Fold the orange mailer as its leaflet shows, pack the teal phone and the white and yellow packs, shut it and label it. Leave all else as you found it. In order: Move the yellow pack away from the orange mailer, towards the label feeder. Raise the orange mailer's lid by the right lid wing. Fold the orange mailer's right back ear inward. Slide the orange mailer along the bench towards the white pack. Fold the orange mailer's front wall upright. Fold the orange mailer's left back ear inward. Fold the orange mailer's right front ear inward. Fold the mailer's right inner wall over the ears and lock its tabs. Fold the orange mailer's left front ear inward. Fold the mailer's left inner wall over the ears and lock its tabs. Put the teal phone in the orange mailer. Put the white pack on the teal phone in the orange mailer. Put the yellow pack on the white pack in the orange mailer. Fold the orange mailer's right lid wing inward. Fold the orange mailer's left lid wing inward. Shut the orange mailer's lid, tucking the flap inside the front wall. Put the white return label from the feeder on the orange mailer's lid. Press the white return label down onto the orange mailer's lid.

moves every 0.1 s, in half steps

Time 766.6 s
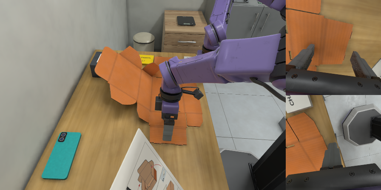C544 R571634418500600500598499482000e606547487 L523634351499599483491483402094e556531300

R502508498500482500500 L499496616516500500500e490526560
R502506498 L501500614516500500500e492528560
R502502500500494500500 L501502616516500498500e494534560
R500502500 L501504616516500498500
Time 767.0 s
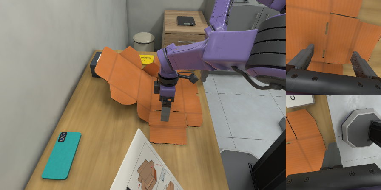C544 R571635418501600500600499490000e606548487 L523634372500600492491492401094e554536311

R500500500 L502504610516500500500
L502502576512500500500
L502500536
L500500508
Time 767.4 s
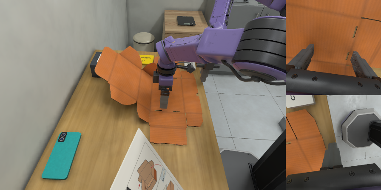C544 R571635418501600500600499491000e606548487 L524634387501600499491499400094e555540320

hold
hold
hold
hold
